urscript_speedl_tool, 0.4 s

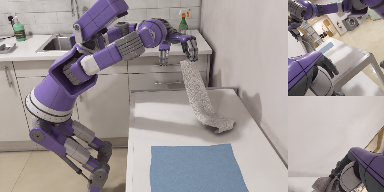R 204 424 1198, 33 82 -46, 59 -57 -57, 1, tips 7 34 124, 25 48 125, 3 52 127, -13 50 123. L 89 598 1621, -3 97 -25, 12 25 96, 45, tips 15 -17 124, 21 -77 125, 4 -77 125, -12 -77 122. Camera 712, -1 45 89, 100 3 0

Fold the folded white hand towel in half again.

speedl(in_tool([0.002, -0.214, 0.044, 0.09, 0.00, -0.02]), a=5) # right
rq_move(255) # right
set_thumb([0.000, 0.000, 0.000]) # right
set_index([0.000, 0.000, 0.000]) # right
set_middle([0.000, 0.000, 0.000]) # right
set_ring([0.000, 0.000, 0.000]) # right
speedl(in_tool([0.000, 0.000, 0.000, 0.00, 0.00, 0.00]), a=5) # left
rq_move(135) # left
set_thumb([0.000, 0.000, 0.000]) # left
set_index([0.000, 0.000, 0.000]) # left
set_middle([0.000, 0.000, 0.000]) # left
set_ring([0.000, 0.000, 0.000]) # left
